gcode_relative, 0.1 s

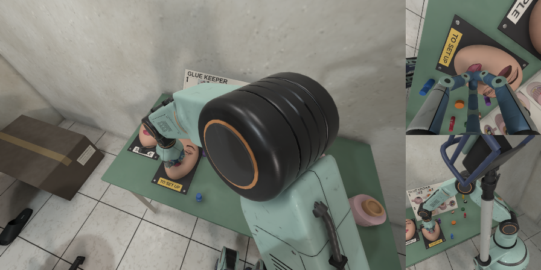R 300 437 92, 5 0 -100, 100 -2 5, 0, tips 0 -8 148, 7 4 147, -7 3 148. Base. Camera 41 231 707, 55 18 -82, 31 -95 0

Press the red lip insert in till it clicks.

G91 G1 X0.2 Y0.0 Z-3.2
M100 (thumb) 0.0 1.2 0.2
M100 (index) -1.0 0.7 -0.1
